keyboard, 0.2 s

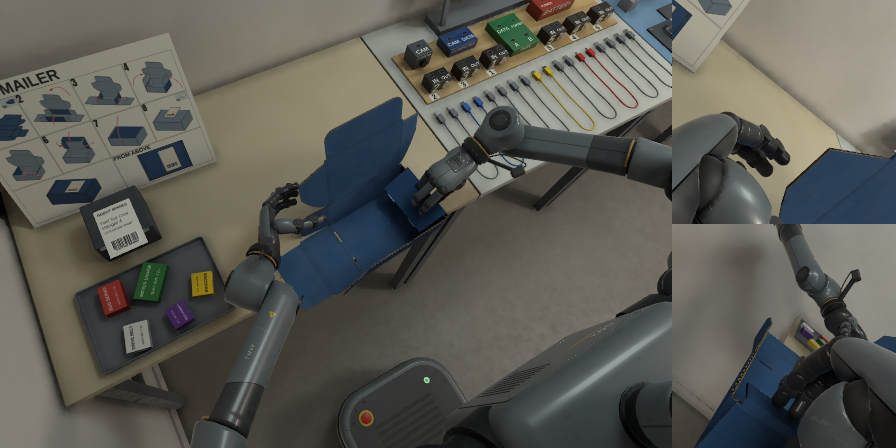R 271 871 464, -28 94 -18, -79 -33 -52, 36, tips 17 20 123, 26 73 125, 6 73 125, -13 40 67. L -5 818 422, 81 20 55, 59 -24 -77, 80, tips 17 1 124, 28 -95 125, 6 -96 124, -17 -95 121. Base. Camera 1791, 6 90 42, 100 -7 0

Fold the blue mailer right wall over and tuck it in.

R> x2 L> d11 f2 w7 x9 thumb -1 -2 0 index -1 5 0 middle 0 3 0 ring 0 4 0
